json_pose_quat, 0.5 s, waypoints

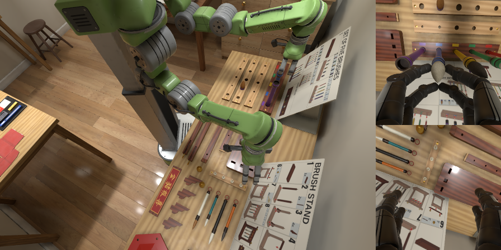R 383 -446 178, 0 0 -100, 0 100 0, 126, tips 18 -74 147, 18 74 147, -18 74 147, -18 -74 147. L 575 -35 200, 1 -2 -100, 39 92 -1, 21, tips 18 18 145, 18 -19 146, -18 -7 142, -18 8 142. Base. Camera 279 -664 866, -16 47 -87, 99 7 -15
{"right": {"position": [0.383, -0.446, 0.178], "rotation": [0.001, 0.000, -1.000, 0.000], "gripper": 0.126, "thumb": [0.018, -0.074, 0.147], "index": [0.018, 0.074, 0.147], "middle": [-0.018, 0.074, 0.147], "ring": [-0.018, -0.074, 0.147]}, "left": {"position": [0.575, -0.035, 0.200], "rotation": [0.004, 0.199, 0.980, -0.008], "gripper": 0.021, "thumb": [0.018, 0.018, 0.145], "index": [0.018, -0.019, 0.146], "middle": [-0.018, -0.007, 0.142], "ring": [-0.018, 0.008, 0.142]}, "base": [0.000, 0.000, 0.000]}

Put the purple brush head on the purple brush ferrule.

{"left": {"position": [0.572, -0.034, 0.235], "rotation": [0.002, 0.199, 0.980, 0.001], "gripper": 0.047, "thumb": [0.018, 0.031, 0.146], "index": [0.018, -0.031, 0.147], "middle": [-0.018, -0.031, 0.146], "ring": [-0.018, 0.031, 0.147]}}
